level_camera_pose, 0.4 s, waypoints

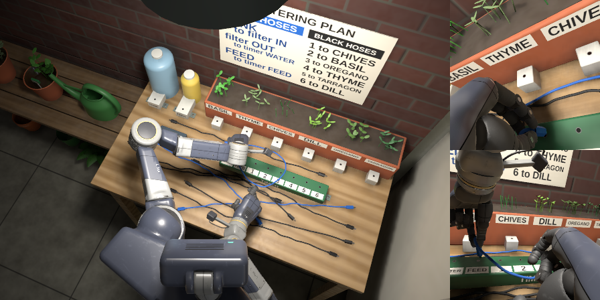R 45 1409 480, -8 74 66, 71 -42 56, 26, tips 16 19 107, 16 75 108, 6 43 75, -10 40 66, -21 39 60. L 46 1432 651, 3 100 -8, -3 -8 -100, 0, tips 15 -40 124, 24 -55 125, 6 -47 124, -10 -42 60, -22 -40 55. Base. Camera 2372, -1 91 42, 100 2 0
R511852370492574566571458556026t500500500i500500500m500500500r500500500l500500500 L512858413503600492497492400000t500500500i500500500m500500500r500500500l500500500 B500500500

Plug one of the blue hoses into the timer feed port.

R511852370492574566571458556025t499500500 L511860413497600492497492400000t500498499i499501500r500500499l501500499 B500499500
